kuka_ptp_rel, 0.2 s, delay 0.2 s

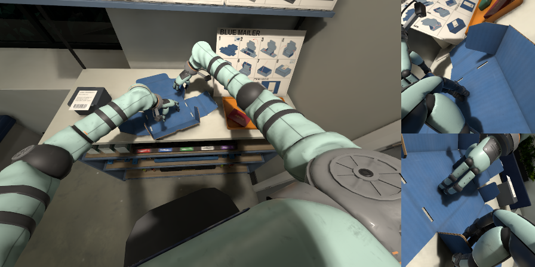R joints 71 28 -32 39 105 -86 -65, 670 -170 48, 28 -7 -96, -6 99 -9, 20, tips 13 23 104, 18 56 106, 3 56 105. L joints 70 19 -61 68 81 -59 10, 557 -75 14, 1 -1 -100, -46 89 -1, 74, tips 12 3 105, 18 -83 105, 3 -83 105. Torso joints 223. Base. Camera 138 -29 531, 46 -23 -86, -37 -93 6

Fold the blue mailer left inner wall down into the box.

R: GRIP(4.0)
R: SET_thumb({thumb_x 0.1, thumb_y 4.2, thumb_z -0.2})
R: SET_index({index_x 0.0, index_y -3.9, index_z 0.0})
R: SET_middle({middle_x 0.0, middle_y -4.6, middle_z 0.1})
L: GRIP(74.5)
